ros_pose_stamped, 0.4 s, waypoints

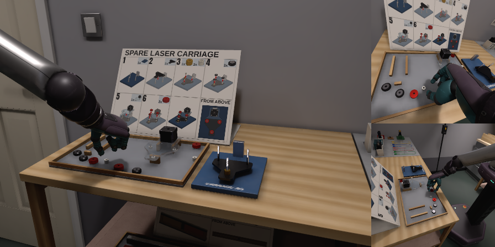R 548 45 54, 14 33 -93, 92 -39 0, 11, tips 15 29 124, 15 66 126, 6 43 74, -10 40 66, -21 39 60. Camera -26 -503 388, 83 46 -33, 48 -88 -2
pose: {position: {x: 0.5475, y: 0.0447, z: 0.0542}, orientation: {x: -0.819, y: -0.543, z: -0.154, w: 0.100}}
gripper: {position: 0.0106}
thumb: {thumb_x: 0.0151, thumb_y: 0.0288, thumb_z: 0.1241}
index: {index_x: 0.0155, index_y: 0.0655, index_z: 0.1256}
middle: {middle_x: 0.0058, middle_y: 0.0432, middle_z: 0.0739}
ring: {ring_x: -0.0099, ring_y: 0.0401, ring_z: 0.0663}
little: {little_x: -0.0209, little_y: 0.0387, little_z: 0.0598}

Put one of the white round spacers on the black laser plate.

pose: {position: {x: 0.5564, y: 0.0610, z: 0.0206}, orientation: {x: -0.819, y: -0.543, z: -0.155, w: 0.101}}
gripper: {position: 0.0105}
thumb: {thumb_x: 0.0153, thumb_y: 0.0291, thumb_z: 0.1242}
index: {index_x: 0.0153, index_y: 0.0655, index_z: 0.1255}
middle: {middle_x: 0.0057, middle_y: 0.0432, middle_z: 0.0741}
ring: {ring_x: -0.0099, ring_y: 0.0402, ring_z: 0.0656}
little: {little_x: -0.0206, little_y: 0.0388, little_z: 0.0599}
